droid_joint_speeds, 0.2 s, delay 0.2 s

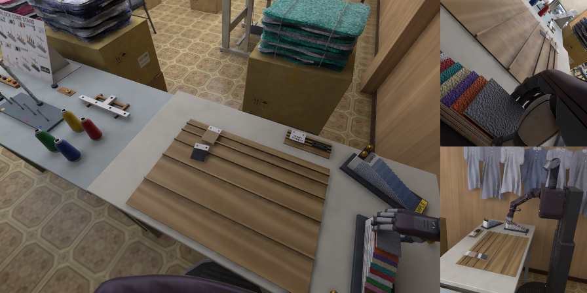R joints 45 80 -80 81 135 -53 -109, 361 -394 855, 7 0 -100, 18 98 1, 54, tips 12 5 105, 17 71 105, 3 72 105, -11 72 102, -23 69 92. Torso joints 726. Base. Head 15 54. Camera 121 15 1438, 56 16 -81, 26 -96 0

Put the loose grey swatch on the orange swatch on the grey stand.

[0.01, 0.01, 0.00, 0.02, -0.01, 0.00, 0.02, 0.33, 0.001, -0.068, 0.003, -0.003, 0.035, -0.003, -0.001, 0.019, -0.001, 0.000, 0.009, 0.000, 0.000, 0.005, 0.000, 0.000, 0.000, 0.000, 0.00, 0.00, 0.00]
